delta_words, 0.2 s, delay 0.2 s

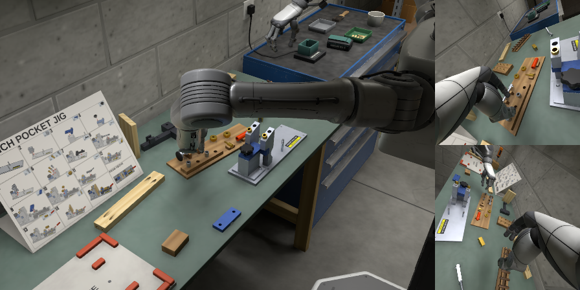R 236 684 1552, 0 100 1, -93 0 -37, 51, tips 13 17 134, 25 85 136, 7 85 135, -11 44 71. L -54 843 1157, 6 99 8, 6 8 -100, 14, tips 15 -30 134, 17 -72 135, 7 -47 81, -11 -44 71. Base. Camera 1806, 0 59 81, 100 0 0

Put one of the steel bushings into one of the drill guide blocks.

R right 0 close 1t500499500i500500500m500500500r500500500 L left 44 down 43 tipnear 4 cw 6 tipleft 4 open 1t500500500i500500500m500500500r500500499 B500500500
